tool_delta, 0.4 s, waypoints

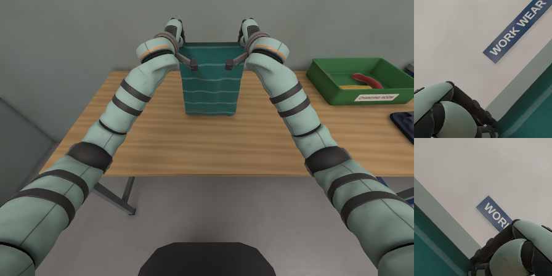R 111 201 557, -5 62 78, -3 -78 62, 0, tips 12 31 106, 18 41 105, 4 43 106. L -82 201 558, 7 62 78, -5 79 -62, 0, tips 13 -31 105, 18 -42 105, 3 -38 105. Base. Head 0 43. Camera 541, 0 79 62, 100 0 0

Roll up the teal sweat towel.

R510468489503501499501t504530487i498482491m500490495 L496534486496498498500t503472487i497518491m502507496 B500500500
